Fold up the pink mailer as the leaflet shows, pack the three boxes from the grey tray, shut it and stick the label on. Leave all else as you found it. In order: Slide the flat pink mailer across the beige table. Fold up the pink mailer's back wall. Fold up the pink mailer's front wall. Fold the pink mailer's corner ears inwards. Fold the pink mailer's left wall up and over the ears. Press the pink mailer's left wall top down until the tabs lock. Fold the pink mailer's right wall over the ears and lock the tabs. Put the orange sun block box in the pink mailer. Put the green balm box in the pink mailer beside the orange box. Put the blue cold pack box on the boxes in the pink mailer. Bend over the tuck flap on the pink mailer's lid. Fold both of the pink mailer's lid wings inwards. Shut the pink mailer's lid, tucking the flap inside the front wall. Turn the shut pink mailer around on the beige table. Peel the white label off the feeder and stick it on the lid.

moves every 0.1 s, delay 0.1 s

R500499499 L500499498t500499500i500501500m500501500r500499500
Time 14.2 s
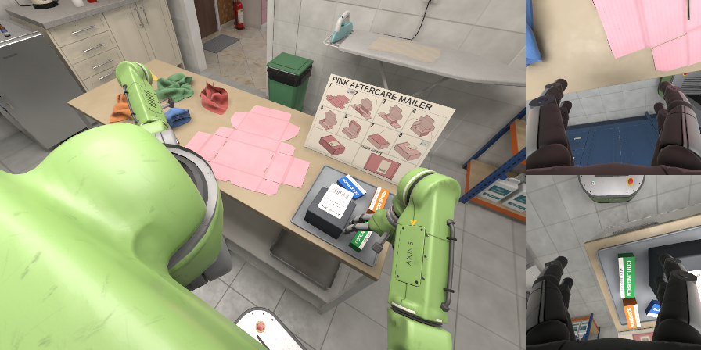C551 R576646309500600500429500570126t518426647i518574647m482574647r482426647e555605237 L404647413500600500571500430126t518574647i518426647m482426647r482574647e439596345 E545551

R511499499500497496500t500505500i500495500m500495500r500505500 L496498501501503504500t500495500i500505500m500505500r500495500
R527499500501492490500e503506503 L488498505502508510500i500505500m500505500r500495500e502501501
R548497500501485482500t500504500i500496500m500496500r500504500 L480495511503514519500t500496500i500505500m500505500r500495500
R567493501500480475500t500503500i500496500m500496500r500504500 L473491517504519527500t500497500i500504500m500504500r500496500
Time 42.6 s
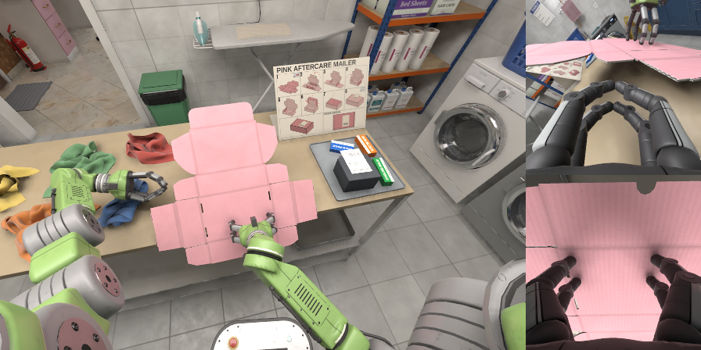C551 R492666333485573566403500477106t519439646i518561646m482560647r482440646e557637241 L418649358595527512491565424000t518509646i518495646m482493646r482507646e405603297 E497552

Ri500497501
Rt500503501 L502499501m500501500r500498500
L513499503t500497500i500501500m500502500
L527500506t500497500r500498500
Ri500497501r500502500 L536500508t500497500i500499500
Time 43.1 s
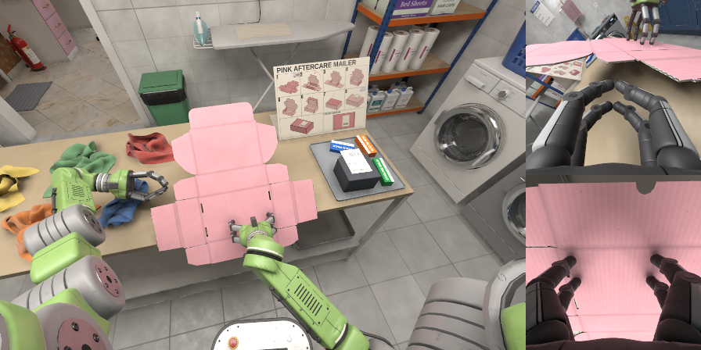C551 R492666333485573566403501477106t519439647i518561646m482560647r482439647e558637241 L419649359595527513491565424000t518509646i518493647m482492647r482507647e406604296 E497552

L537500508t500491495i500516492m500515492r500485492
Ri500496501 L536500508t500478487i500534478m500533478r500467478
Rt499503500 L536500508t500472480i500542467m500540467r500460467
L536500508t500479486i500533476m500532477r500468477
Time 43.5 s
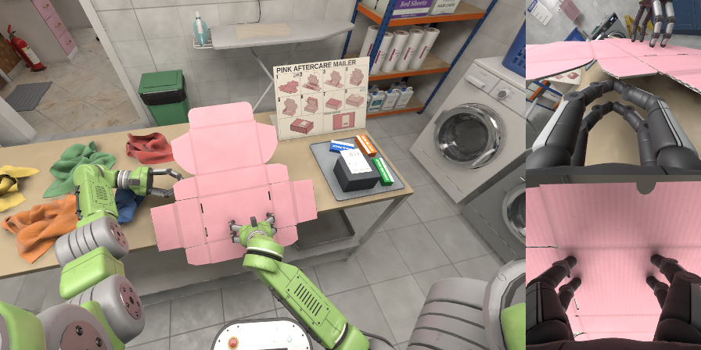C551 R492666333485573567403501477106t519440647i518561646m482560647r482440646e557637242 L436649363595528512491564424000t518506645i518496646m482495645r482505645e419613293 E497552

L535500508t500486491i500524485m500523486r500477486
R500501505 L524498504t500493495i500515492m500514492r500487492
R499497509i500495501 L510496499t500500499i500504498m500504498r500497498
R497493514t500503501r500501501 L502496498500500500500t500498499i500505498r500495498
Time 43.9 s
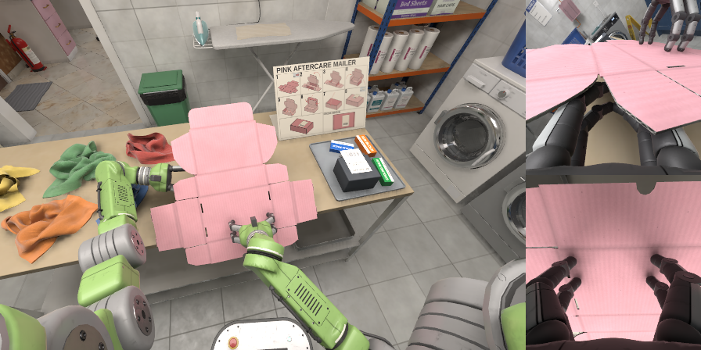C551 R492666334485573566403500477105t518440646i518561646m482560647r482440646e557637242 L447649365595528512491564424000t518507645i518496646m482495645r482505645e424616292 E497552

R496491516 L500498499500501500500t500487493i500519489m500519489r500480489
R496489518i500496501 L500499501500503500500t500484492i500522487m500522487r500477487
R496489520 L500500502500504500500r500478488
R496489521502499501500 L501500503501504500500t500485493m500522488
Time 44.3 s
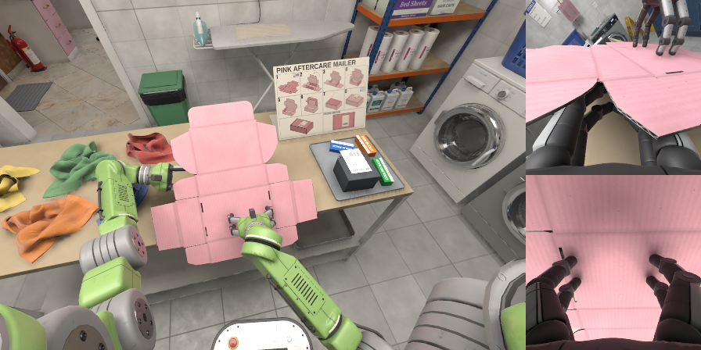C551 R490661339485574566403500477103t519440647i518559647m482560647r482440647e551637247 L448647365596528510489564424000t518507645i518497645m482495645r482505645e424614293 E497552

R496491520503499501500i500497501 L500501502502504500500t500484492i500523486m500524487r500476487
R496499518505500501500r500499499 L499507505505505502500t500480490i500528482m500529483r500471483
R497509515506500502500 L499515510509508504500t500477487i500533477m500533478r500467478
R498515513507500502500t499503501 L500517510513509505500t500474484i500537473m500537473r500463473
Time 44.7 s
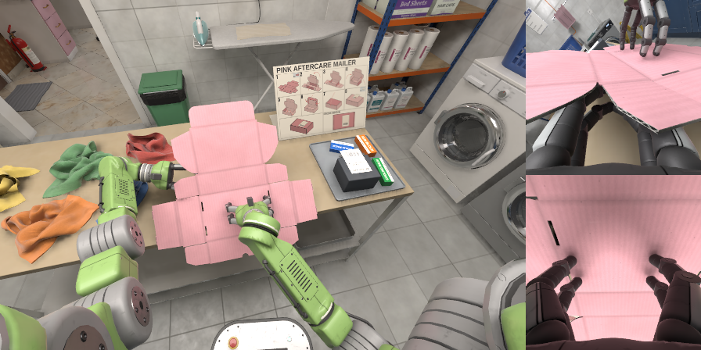C551 R489658346484571568403500477103t519440647i518559646m482560647r482441647e549637249 L448650367596528504483568429000t518506645i518496645m482495645r482505645e421610301 E497552

R498518511507500502500i500497502 L501516507516509506500t500471481i500541467m500541468r500459468
R499519508506499501500t499504501i500497502 L501514504517508506500t500468478i500544462m500544463r500457463
R500518505505499501500 L501510501518506506500i500543463
R501518503505500500500 L502508499519505505500t501468478
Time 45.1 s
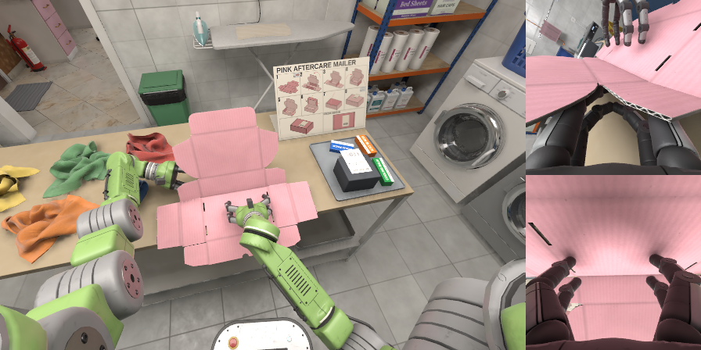C551 R488661348482566573403499476105t518439646i518559647m482560647r482440646e550638248 L448656369594533499471579446000t518506645i518497645m482495645r482504645e421609304 E497552

R501517501505501500500i500498501 L502507497519505505500
R501514500t501504501i500497501 L502502494519505505500
R502511500503501499500 L503497490519504505500
R502511500503500499500 L504495488518503506500
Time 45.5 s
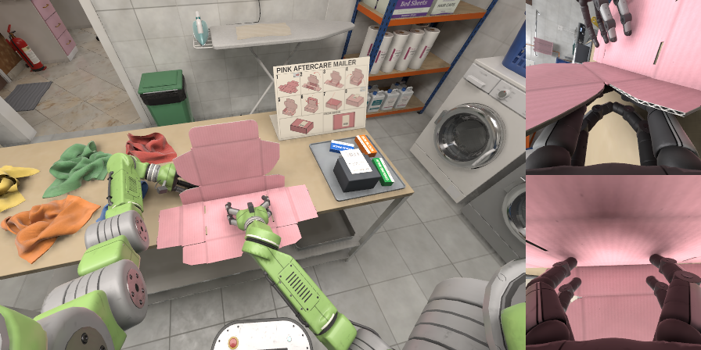C551 R488664348480561577403498476104t517440647i518560647m482560647r482440646e552639245 L448658367591541503461589476000t518505645i518496645m482495645r482504645e425618296 E497552

R502512499502500499500t502504500 L504495488518503506500i500544462
R502512499502501499500t503504500 L505496487518503507500
R502512499502500499500 L505497485518502508500
R502511498503500499500t503504501 L505498484518502508500
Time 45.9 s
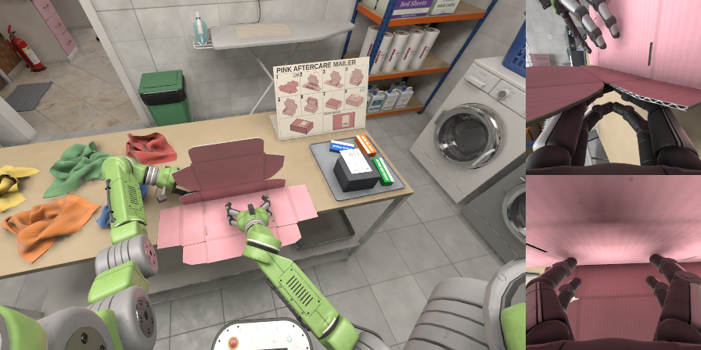C551 R488664348479557580403498476104t517440646i518560647m482560647r482440646e554640244 L450656363587548511451587501000t518505645i518497645m482495645r482504645e430627285 E497552

R502511498503501499500t503504501 L505499483518502509500
R502512498502501499500t503504501 L507503481515500511500
R502512499501501499500 L508507477513499513500
Rt504504501 L506507482508499509500
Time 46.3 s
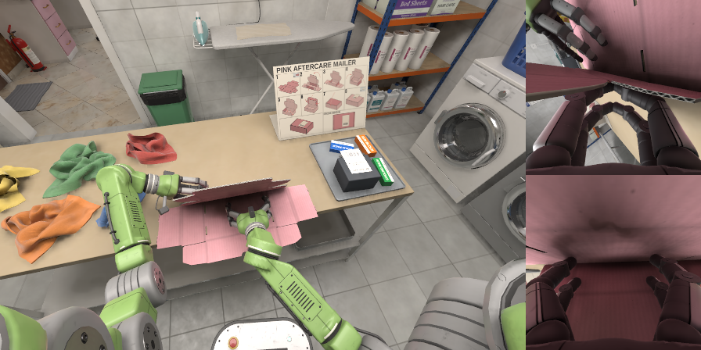C551 R488664348479553582403499476104t517440646i518560647m482560647r482440646e555640243 L451656357580556522441578520000t518505645i518497645m482495645r482504645e435633275 E497552

R502511499
L501504497
hold
Rr500500501
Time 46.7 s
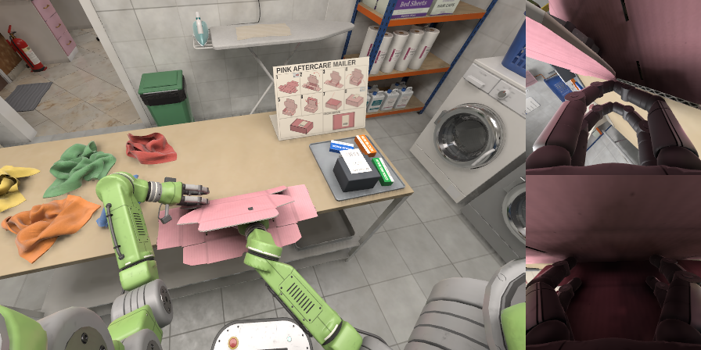C551 R488664348479552583403499475104t518440647i518560647m482560647r482440646e555640243 L452657353575560527434571525000t517505645i518496646m482495645r482504645e438636269 E497552

R503512501 L502503499500501500500 B499499501
R505512503499502499500 L504503502t501471479i500542464m500542465r500458465 B498498504
R507512505499503499500t504504500 L506503505499502500500t501477485i500536473m500535474r500465474 B496497508
R508512507499504499500 L508504509499502500500t501483489i500528481m500527482r500473482 B494496511
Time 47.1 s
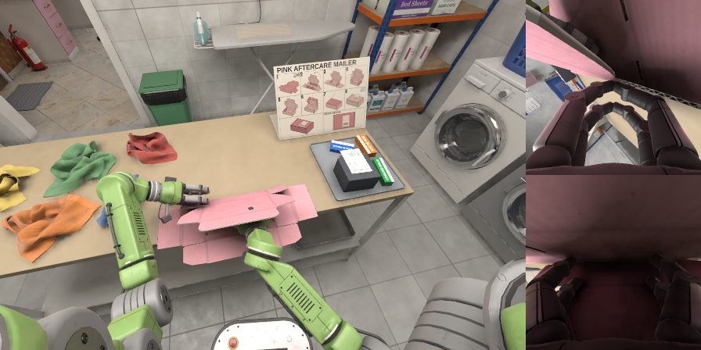C551 R488664349479552583403500476104t518440647i518561647m482560647r482440647e556640243 L453657354576560527435571526000t517505645i518496646m482495645r482504645e438636270 E497552

R509512509498504499500 L509504512499503501500t501485491i500525484m500525485r500476485 B492495514
R511512510498505499500i500496501 L511503513499503501500t501474482i500540468m500539469r500461469 B491494517
R512512512498505499500r500499499 L512503515500504500500t501471479i500544462m500543463r500457463 B489493519
R513512513499505499500 L513503516500504500500 B488492521
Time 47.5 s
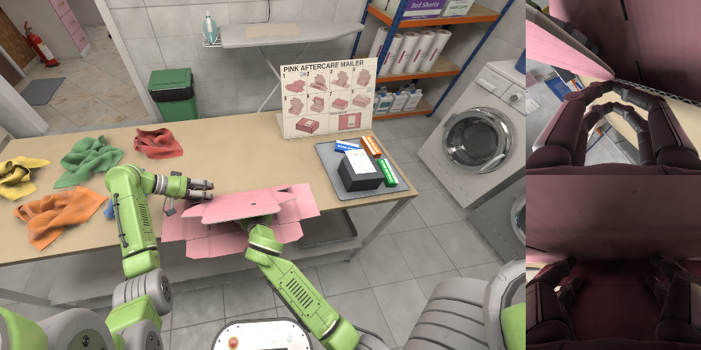C551 R491664352483552584402500480104t518440646i518561647m482560647r482441647e554640244 L456657359576560523435571528000t517505644i518496646m482495645r482505645e437634275 E497552

R514512513499506500500i500495501 L514503517499504500500 B488491522
R514512512498506500500 L515503517499504500500 B488491522
R514512513498506499500 L515503517500505501500t501470480i500544462m500544464r500457464 B488492522
R515512512498506500500 L515503517500504501500 B488492522
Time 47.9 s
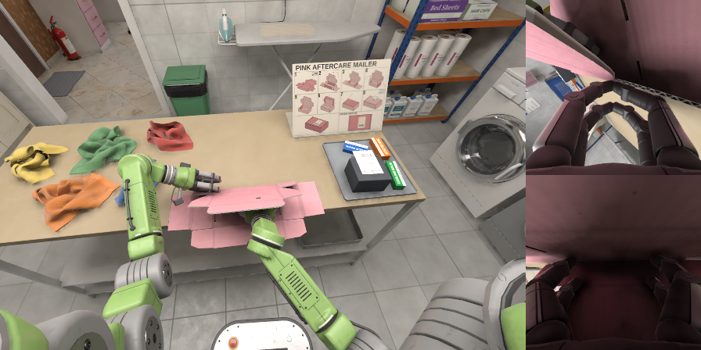C551 R496664358488552585401500487104t518440646i518561646m482560647r482441646e552640246 L461657367578560518438571532000t517504644i518496646m482495645r482504645e437630284 E497552

R514512511498505500500t503503501r500498500 L514503515500504500500 B489492521
R513512510498505500500i500494501 L513503514499503500500 B490493519
R512512508499505500500i500494502 L512503512499503501500 B491494516
R511512507499504500500 L510503510500503501500t501470479 B492494514
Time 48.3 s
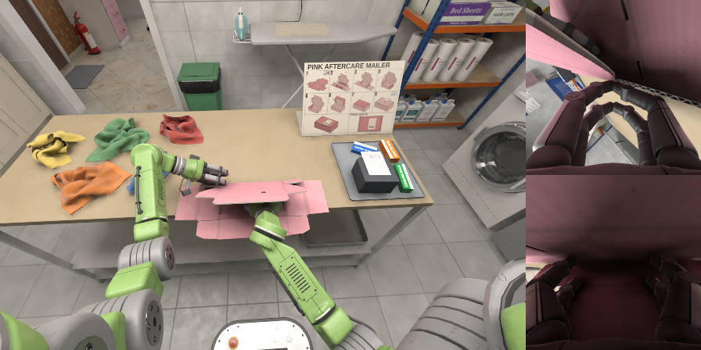C551 R501664363494552585400500493104t518440647i518560646m482560647r482440647e550641248 L467657375579560513440571536000t517504644i518495646m482496645r482504645e438625293 E497552

R510512505498503500500 L509503507500502500500 B494495511
R508512503 L507503504 B496497508
R506512502498502500500 L504503502
hold
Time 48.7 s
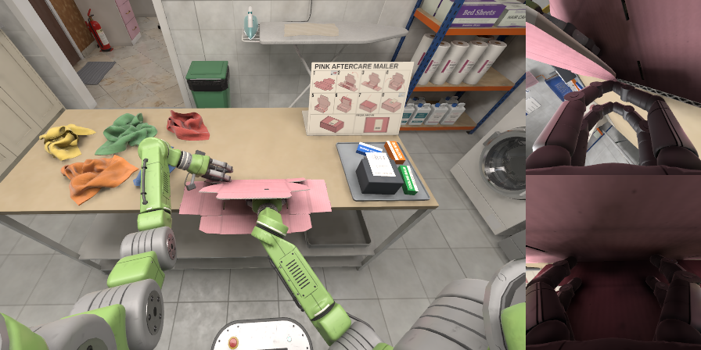C551 R503663365497552585400500496104t518441647i518561647m482560647r482440647e549641249 L470657378579560511441571538000t517504644i518495646m482496645r482504645e438623296 E497552

Ri500493501
Rt503502501
Li500545462
hold
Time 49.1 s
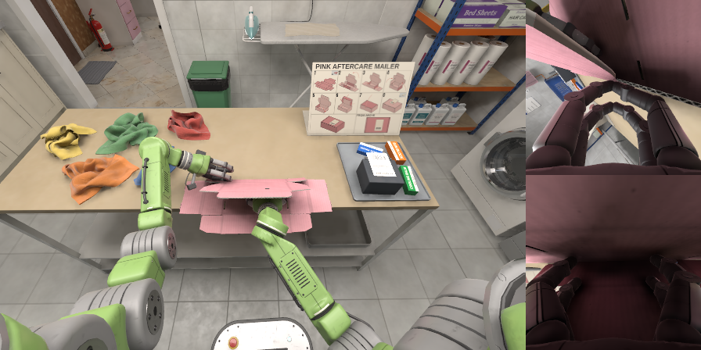C551 R504663365497552585400500497104t518441647i518561647m482560647r482440647e549641249 L470657378579560511441571538000t517504644i518495646m482496645r482504645e438623296 E497552

Rt503501500
Ri500492501
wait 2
R501500500500500500500 L501500501
hold
R501501501
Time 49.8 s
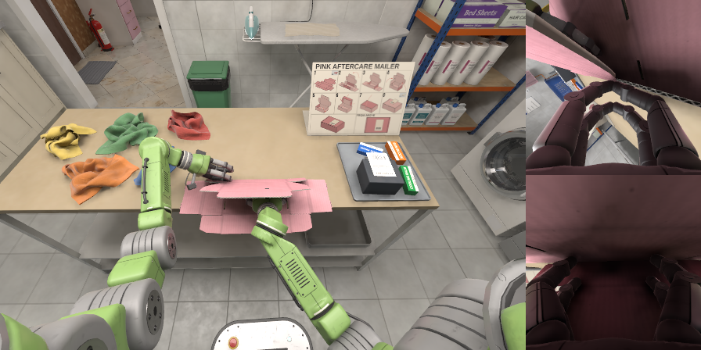C551 R503663365497552585400501497100t520441647i518557647m482560647r482439647e549640249 L470657378579560511441571538000t518504644i518495646m482496645r482504645e438623296 E497552

Rt501500500i500503500r500501500
Ri500506499
Ri500506499
hold
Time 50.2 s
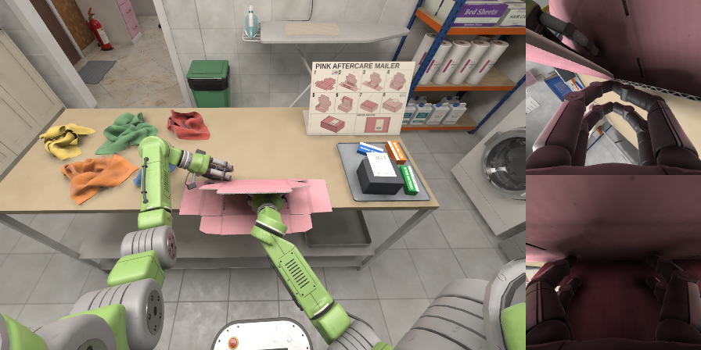C551 R503663365498552585400501497100t520441647i518557647m482560647r482440647e549640249 L470657377579560511441571538000t518504644i518495646m482496645r482504645e438623296 E497552

Rt500500499
hold
Rt499500500
hold
Rt499500501
hold
Rt500499500
hold
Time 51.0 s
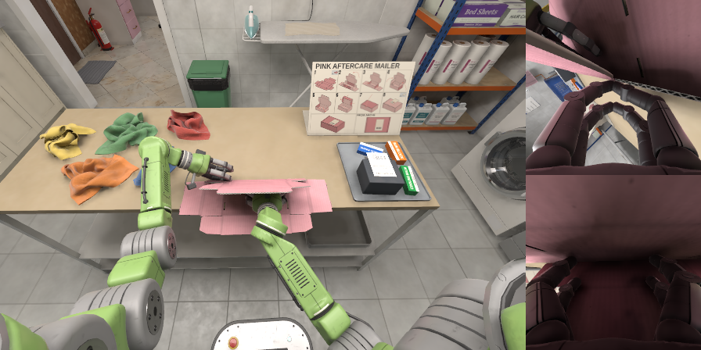C551 R503663365497552585400500497104t518440647i518560647m482560647r482440647e549640249 L470657377579560511441571538000t518504644i518495646m482496645r482504645e438623295 E497552

Rt500499500
hold
hold
hold
Ri500501500
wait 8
Rt500500499
hold
Ri500502500
hold
Rt500500501
hold
hold
Rt500505500i500496500m500495500r500505500 L498499505494496497500
L495498511488492495500
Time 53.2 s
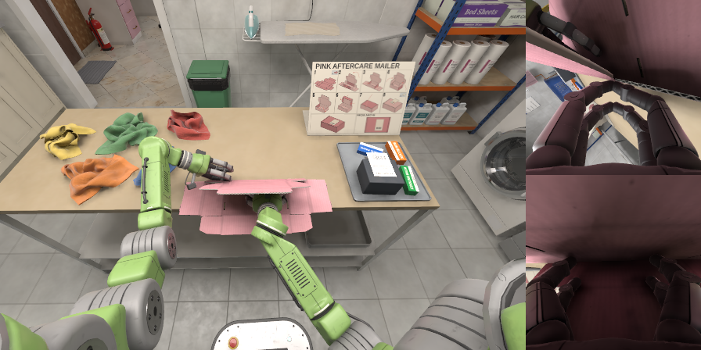C551 R503663365497552585400500497103t518441647i518560647m482559647r482441646e549640249 L470657378580559511441573534000t518504644i518495646m482496645r482504645e438622297 E497552

Rm500495500r500505500 L493496515486489494500
Rt500503500i500495500 L492497514487488494500
Rt500504501i500490501m500490501r500510501 L488498513489486496500
Rt500519500i500468499m500469498r500531498 L483500512491484499500
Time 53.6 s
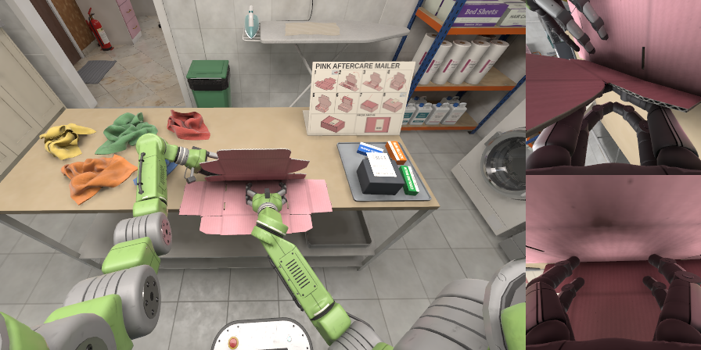C551 R503663365497552585400500497097t518445647i518558646m482554647r482446646e549640248 L467656384583555512444582512000t518504644i518495646m482496645r482504645e435617301 E497552

Rt500532497i500451493m500454491r500547491 L481501511492483501500
R501501499499500500500t500524497i500465495m500471495r500529495 L479501510492484501500
R502498501496500500500t500503500i500495500m500501501r500500501 L469503508494486500500
R502495504492500500500t501493502i500514504m500516505r500483505 L457506505496488500500t501475484i500540470m500538471r500462471
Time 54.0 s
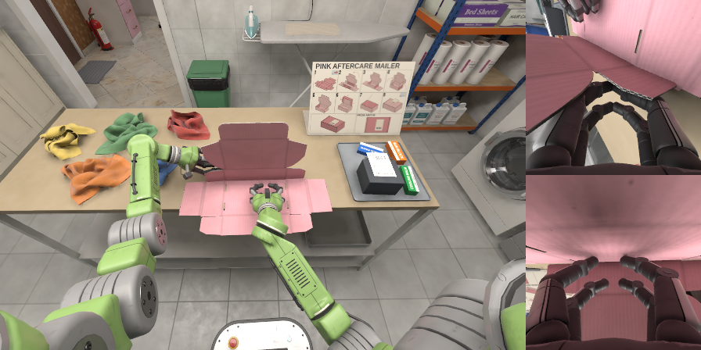C551 R503663365497554584400499497029t518472645i518517643m482517643r482483643e548640249 L455657389578557526444582487000t518504644i518495646m482496645r482504645e431617300 E497552

R502493505489500499500t501491502i500520504m500520504r500480504 L452507502497490499500t501480489i500533478m500532479r500468479
R501495504490500499500t500490500i500519501m500519501r500481501 L462505500498493499500t500478487i500536475m500535476r500465476
Rt500487500i500519500m500519500r500482500 L481502499t500474483i500540470m500538471r500462471
Rt500484500i500518500m500519500r500481500 Lt500471480i500543465m500542466r500458466
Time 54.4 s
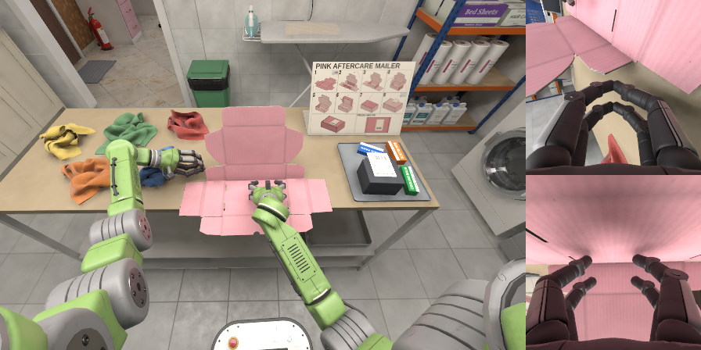C551 R504662367498564577400500497062t518460647i518538647m482538647r482462647e546639254 L440660390576557531448582478000t518505645i518496646m482495646r482505645e425614300 E497552

R502499498i500513500 Lt501469478i500545462m500544463r500456463
hold
Lt500473481i500540467m500540468r500460468
Lt500479487i500534476m500532477r500468477
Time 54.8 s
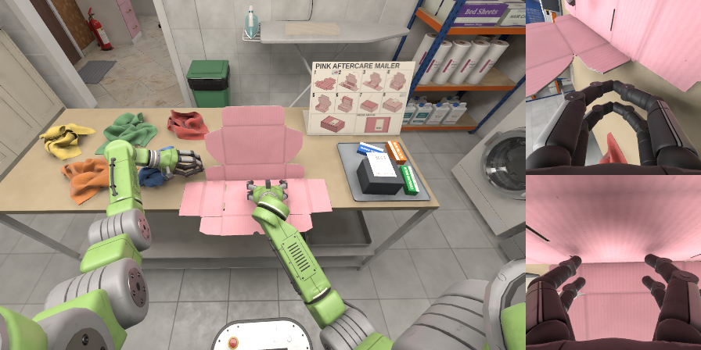C551 R504662366498564577400500497091t519446647i518554647m482554647r482446647e545638254 L440660390576557532447582478000t518504645i518496646m482496645r482505645e424614300 E497552

R500499499 L497499499t500486491i500525484m500524485r500476485
R501498499498500500500 L494499497500499500500t500493495i500516491m500515491r500485491
R501497501493500500500 L493496490502501500500t500500499i500506497m500505497r500495497
R502497503486500500500 L495493481505506499500t500502500i500501499m500501499r500499499
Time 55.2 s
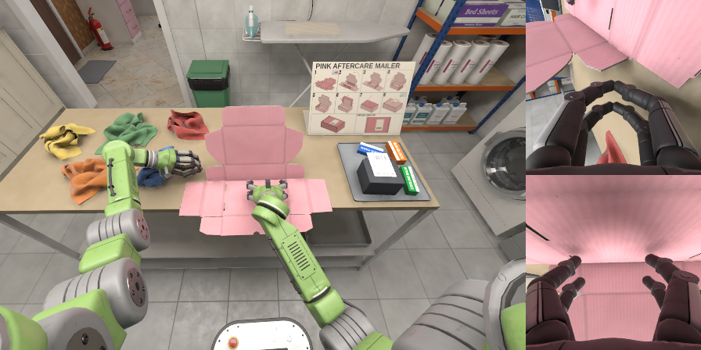C551 R504662366498566575400500497091t519446647i518554647m482554647r482446647e545638254 L438660389576557532447582478000t518507645i518496646m482495645r482505645e424614300 E497552

R502497505482500500500 L497492476507509498500m500501499r500499499
R502497505481500499500 L497492475507510497500i500501499
R502497505481500499500 L498492471507510497500
R502498503482500500500 L499493466507509496500t500491496i500513493m500514493r500486493
